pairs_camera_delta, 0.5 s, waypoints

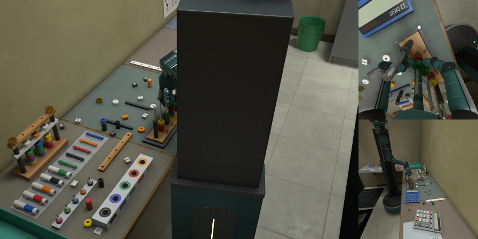R -32 -70 1523, 2 75 66, 9 65 -75, 22, tips 0 -20 152, 17 10 152, -16 9 152. Base. Camera 1008, 0 -77 -63

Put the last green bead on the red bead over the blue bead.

position x=+0 y=+8 z=+6 rotation rx=+0.2 ry=+0.0 rz=+0.1 grip=-15 thumb thumb_x=+0 thumb_y=+9 thumb_z=-4 index index_x=-9 index_y=-7 index_z=-5 middle middle_x=+10 middle_y=-6 middle_z=-5 | base forward=+0 left=+0 turn_left=+0.0
